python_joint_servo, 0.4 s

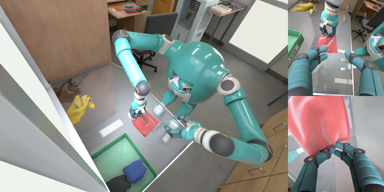R joints 130 48 -98 102 102 -73 97, 489 -46 859, 4 -2 -100, 94 -33 5, 0, tips 0 -10 145, 12 7 147, -12 2 147. L joints 73 72 -17 105 -54 84 -122, 458 152 1011, -13 -77 -62, -98 0 20, 44, tips 0 31 146, 12 -30 146, -12 -30 146. Torso joints 378. Base. Camera 814 228 1574, -50 -38 -78, -71 69 12
right.servo_j([2.268, 0.841, -1.702, 1.783, 1.784, -1.273, 1.696])
right.gripper.move(0.000)
right.move_thumb(0.000, -0.010, 0.145)
right.move_index(0.012, 0.007, 0.147)
right.move_middle(-0.012, 0.002, 0.147)
left.servo_j([1.266, 1.252, -0.304, 1.828, -0.936, 1.470, -2.137])
left.gripper.move(0.044)
left.move_thumb(0.000, 0.031, 0.146)
left.move_index(0.012, -0.030, 0.146)
left.move_middle(-0.012, -0.030, 0.146)
torso.move(0.378)
base.move(0.000, 0.000, 0.000)

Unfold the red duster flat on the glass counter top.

right.servo_j([2.263, 0.840, -1.706, 1.788, 1.777, -1.266, 1.701])
right.move_thumb(0.000, 0.015, 0.133)
right.move_index(0.012, -0.010, 0.138)
right.move_middle(-0.012, -0.013, 0.137)
left.servo_j([1.268, 1.252, -0.304, 1.827, -0.936, 1.470, -2.137])
